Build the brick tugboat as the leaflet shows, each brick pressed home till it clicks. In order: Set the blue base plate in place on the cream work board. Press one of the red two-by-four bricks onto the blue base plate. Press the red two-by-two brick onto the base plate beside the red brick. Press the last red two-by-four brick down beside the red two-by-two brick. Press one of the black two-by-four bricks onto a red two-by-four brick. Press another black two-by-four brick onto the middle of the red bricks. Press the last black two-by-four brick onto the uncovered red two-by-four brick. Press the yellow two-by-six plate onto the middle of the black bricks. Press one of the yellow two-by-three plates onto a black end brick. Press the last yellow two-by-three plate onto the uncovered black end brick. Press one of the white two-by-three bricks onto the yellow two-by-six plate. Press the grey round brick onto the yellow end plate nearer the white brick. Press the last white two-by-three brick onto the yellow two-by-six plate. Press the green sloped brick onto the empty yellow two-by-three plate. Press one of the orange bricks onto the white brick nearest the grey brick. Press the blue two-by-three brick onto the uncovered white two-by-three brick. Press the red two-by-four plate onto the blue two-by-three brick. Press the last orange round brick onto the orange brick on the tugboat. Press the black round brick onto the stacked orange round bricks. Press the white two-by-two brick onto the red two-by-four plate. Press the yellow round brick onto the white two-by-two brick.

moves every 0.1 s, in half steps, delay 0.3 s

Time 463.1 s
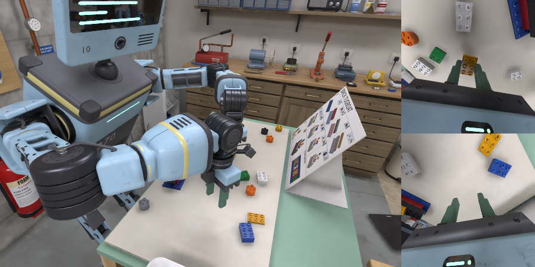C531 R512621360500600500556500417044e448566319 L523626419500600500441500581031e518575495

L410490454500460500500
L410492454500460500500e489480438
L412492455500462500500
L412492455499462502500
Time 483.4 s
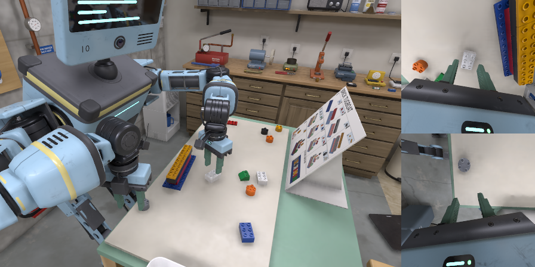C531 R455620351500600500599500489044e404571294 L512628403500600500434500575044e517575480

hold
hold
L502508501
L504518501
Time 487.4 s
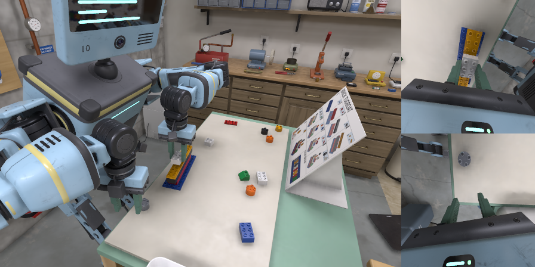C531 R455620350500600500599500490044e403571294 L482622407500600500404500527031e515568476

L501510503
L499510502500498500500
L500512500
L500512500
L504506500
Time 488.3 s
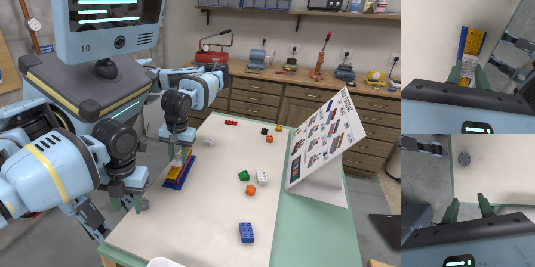C531 R455620350500600500599500490044e403571294 L482624407500600500403500524031e516570476

L500522500
L502528501
L502530501
L500532500
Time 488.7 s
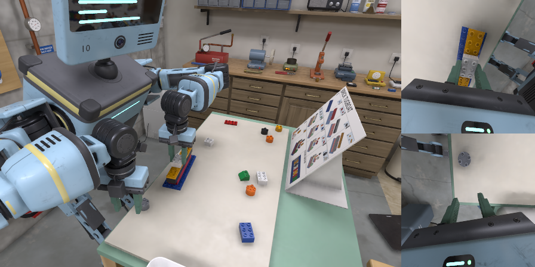C531 R455620350500600500599500490044e403571294 L482625407500600500403500524031e516570476

hold
hold
L500520500
L500510500
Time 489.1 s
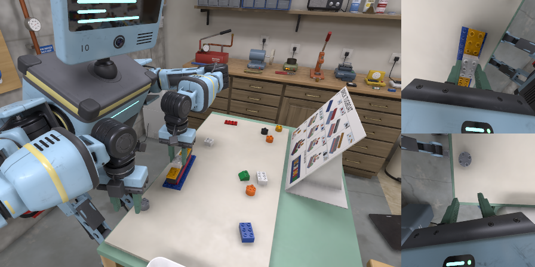C531 R454620351500600500599500490044e403571294 L482626407500600500403500524031e516571476

L500506500
L500502500501500503513
hold
hold
L500500500
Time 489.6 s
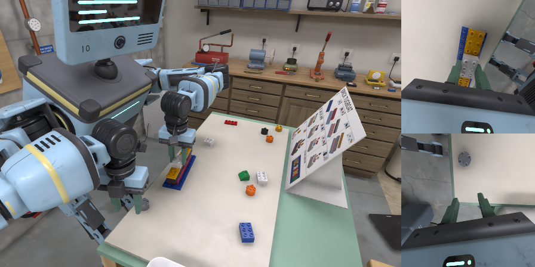C531 R455620350500600500599500490044e403571294 L482626407500600500403500524031e516571476

L500496500
L500482500
R501502503 L502464501
R503506516 L511446500
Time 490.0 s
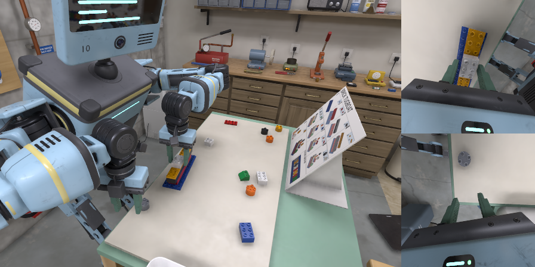C531 R455620350500600500599500490044e403571294 L482626407499600500403499524044e516571476

R502514535 L526438499500498500500
R506526560 L555456495500496500500
R509532578 L581482494500494500500
R508528569e573494523 L598502494500492500500
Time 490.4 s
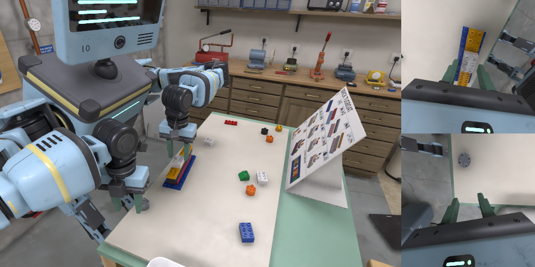C531 R455621353500600500599500490044e407571295 L484617407499600500403499524044e515566477

R506518547e549494518 L602512491500492500500
R502508522e521498508 L602518491501494498500e505508508
R500504506e504500500 L600522490501494498500
L602522491499492497500
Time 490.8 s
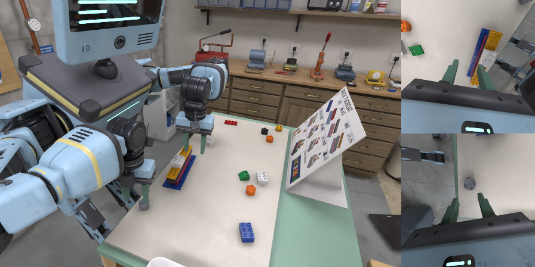C531 R456627367500600499599500490044e421570300 L502613406499600500402499519044e516567481

L599524492500492500500
L602524491500494500500
L600524490498494499500
L600524490499492497500
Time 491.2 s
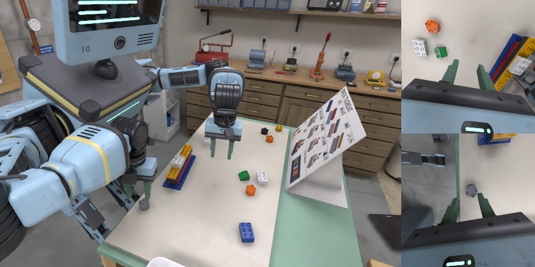C531 R456628369500600500599500490044e422570300 L524618405499600500401499514044e516570480

L595524491501492498500
L578526491
L554526492498496499500
L527520495
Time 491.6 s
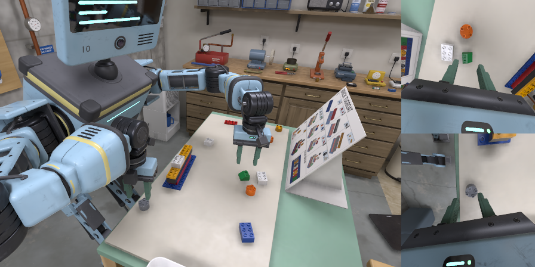C531 R456628369500600500599500490044e422570300 L546623404499600500400499509044e515574472

L510514497
L503506499
hold
hold
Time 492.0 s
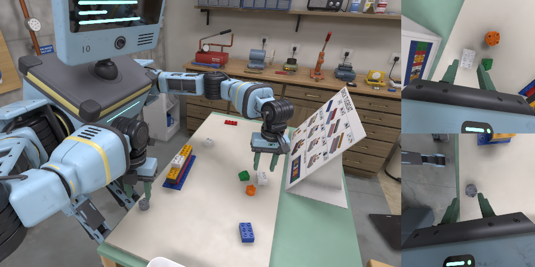C531 R456628369500600500599500490044e422570300 L556627403499600500400499506044e514577467

hold
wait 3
R500500500500506500500
R502500501500514500500
R504500501500524500500
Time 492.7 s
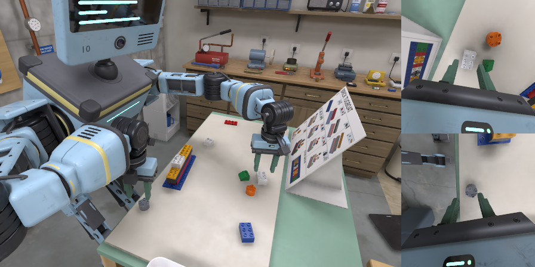C531 R456628369500600500599500490044e422570300 L556628403499600500400499506044e514577467

R506500502500532500500
R506500502501536498500
R506500502501538498500
R506500502500538500500
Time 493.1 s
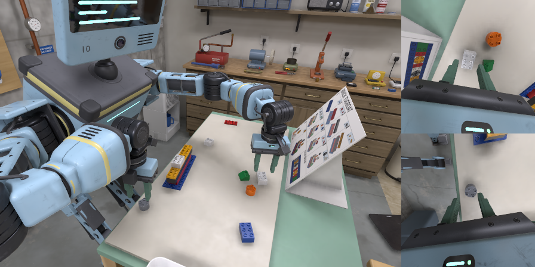C531 R457628369500600500597500476044e423570301 L556628403499600500400499506044e514577467

R506500502500536500500e505492504
R506500502500536500500 L500502500
R506504500500534500500
R502518501500526500500
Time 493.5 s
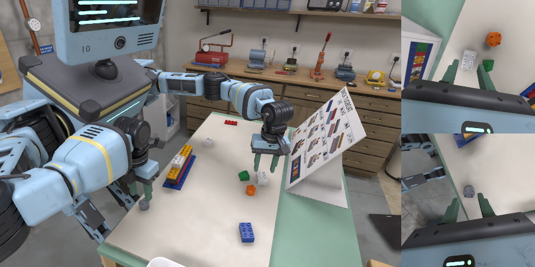C531 R458628369500600500587500450044e424570301 L556628403499600500400499506044e514577467

R502532501500516500500
R500540500500508500500
R500540500
R500528500
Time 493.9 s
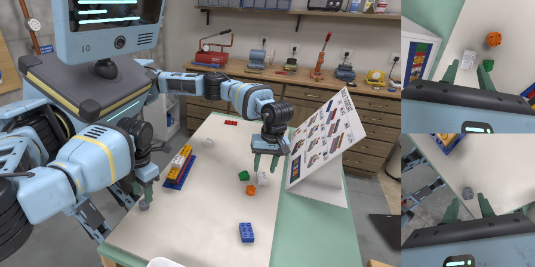C531 R459630370500600500573500432044e425571301 L556628403499600500400499506044e514577467

R500516500
hold
hold
hold
